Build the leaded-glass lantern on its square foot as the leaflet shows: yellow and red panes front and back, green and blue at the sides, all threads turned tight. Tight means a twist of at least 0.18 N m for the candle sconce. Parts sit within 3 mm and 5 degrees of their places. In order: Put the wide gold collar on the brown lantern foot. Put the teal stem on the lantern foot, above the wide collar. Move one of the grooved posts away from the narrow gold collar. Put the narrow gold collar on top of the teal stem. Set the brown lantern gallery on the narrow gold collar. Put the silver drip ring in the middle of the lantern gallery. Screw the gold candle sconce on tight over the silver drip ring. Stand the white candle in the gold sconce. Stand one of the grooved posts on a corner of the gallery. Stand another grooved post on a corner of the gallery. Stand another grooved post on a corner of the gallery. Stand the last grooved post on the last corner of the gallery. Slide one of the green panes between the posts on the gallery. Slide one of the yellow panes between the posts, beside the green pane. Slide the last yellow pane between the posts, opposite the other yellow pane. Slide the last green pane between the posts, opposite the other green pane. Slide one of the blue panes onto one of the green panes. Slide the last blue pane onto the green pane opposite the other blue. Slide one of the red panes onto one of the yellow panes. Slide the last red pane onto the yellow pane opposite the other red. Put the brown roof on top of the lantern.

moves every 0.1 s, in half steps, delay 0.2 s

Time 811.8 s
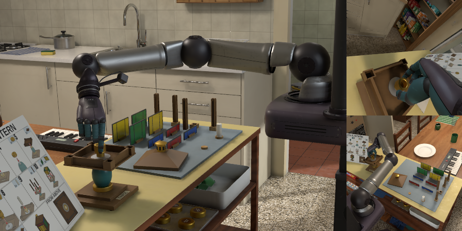C515 R446615596501600498520498402017t515525625i515569626m506544574r490541566l479539560e516560659

R503498502500608500500t502513497i502486496m500500497r500500497l501500497e557434575
R503498502499612502500t502516496i502483495
R504498500499606502500m500500497r500500497l501501497
R504498500499598502500m500500497r500500497l501500497
R504498500499592502500m500500497
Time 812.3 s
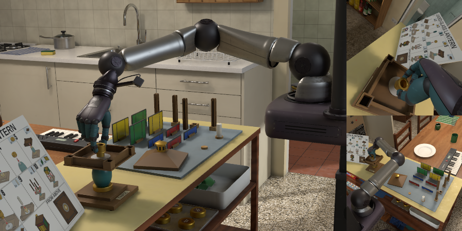C515 R446615596500600499451500413014t514527624i515567625m506544572r490541563l479539557e526549674

R504500500499586502500t503515496m500500497r500500497l500500498e518346380
R504500500499582502500m500500497r500500497l500500498
R503498502499582502500
R503498502502582501500m500500497r500501498l500501498e518416327
R503496502502588501500
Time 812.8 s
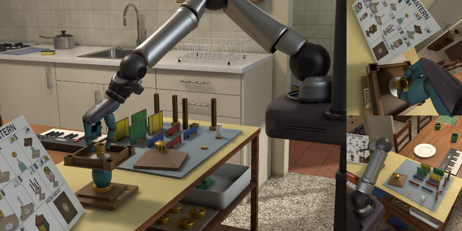C515 R446615596499600499407499464014t514527624i515567625m506544567r490540559l479539553e531517655

R502496501502600501500m500500497r499501498
R502496501502614501500
R502496501503624502500m500501498r499501499l500501499e480528400
R502498501503628502500
R502498501503628499500
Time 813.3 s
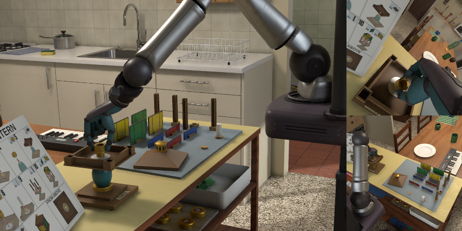C515 R446615597499600499407500537014t515526624i515567625m506544563r490541557l479540552e534505622

R503498499503628499500
R503498499503628499500i502487496r500501499l500501500e445596442
R503498499503614499500
R503498499501576498500
hold
